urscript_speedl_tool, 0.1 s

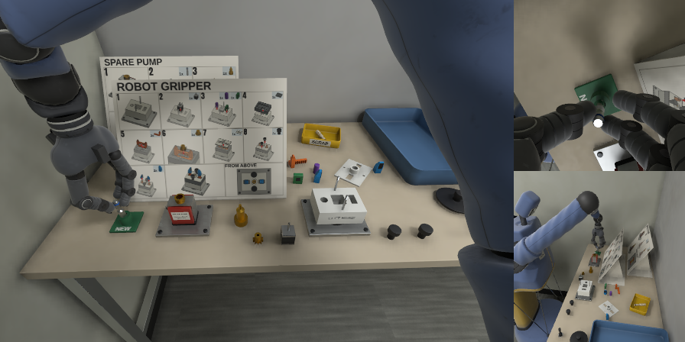R -317 385 365, -1 100 0, 41 1 91, 10, tips 0 -15 177, 15 23 178, -15 12 179. Camera 461, 0 64 77, 100 0 0

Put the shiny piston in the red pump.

speedl(in_tool([0.002, 0.001, -0.069, 0.00, 0.00, 0.00]), a=5)
rq_move(255)
set_thumb([0.000, 0.000, 0.000])
set_index([0.000, 0.000, 0.000])
set_middle([0.000, 0.000, 0.000])
